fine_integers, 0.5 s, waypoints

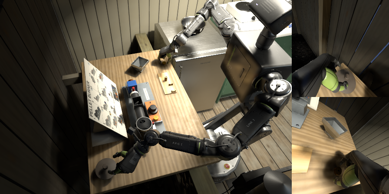R 367 -428 25, -1 2 -100, 91 -41 -2, 26, tips 15 18 125, 15 75 125, 6 44 74, -10 40 66, -21 39 60. L 756 325 110, 72 -26 -65, -33 -94 1, 35, tips 15 -12 124, 15 -81 125, 6 -44 74, -10 -40 66, -21 -39 60. Base. Camera 651 668 970, -8 -63 -77, -99 14 0
36695,-42769,2462,-26185,-16968,-23,2606,1503,1850,12457,1510,7544,12549,627,4367,7369,-984,4029,6596,-2138,3884,5950,75595,32484,11020,26796,-4525,12373,3516,1483,-1233,12426,1511,-8137,12532,649,-4362,7391,-984,-4047,6593,-2097,-3878,5965,0,0,0

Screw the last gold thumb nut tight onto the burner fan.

36690,-42780,1821,-26205,-16973,-42,2164,1503,2350,12457,1510,7044,12549,627,4373,7385,-988,4020,6597,-2060,3890,5940,75584,32505,11024,26785,-4517,12384,3491,1480,-1215,12427,1516,-8120,12532,651,-4343,7350,-988,-4056,6564,-2069,-3871,5968,1,4,-1
